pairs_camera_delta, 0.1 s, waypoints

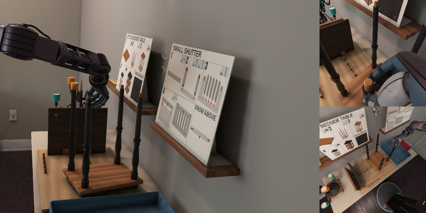R -262 -18 1311, -63 68 37, 56 7 83, 12, tips 10 28 103, 18 52 105, 2 54 106, -10 45 102, -24 47 92. Base. Camera 707, 9 -97 -23

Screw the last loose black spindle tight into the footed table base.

position x=-1 y=+0 z=+0 rotation rx=-0.7 ry=+8.2 rz=+2.0 grip=-12 thumb thumb_x=+9 thumb_y=+38 thumb_z=-24 index index_x=-2 index_y=-25 index_z=-13 middle middle_x=+2 middle_y=-17 middle_z=-8 ring ring_x=+0 ring_y=+0 ring_z=+0 little little_x=+0 little_y=+0 little_z=+0 | base forward=+0 left=+0 turn_left=+0.0
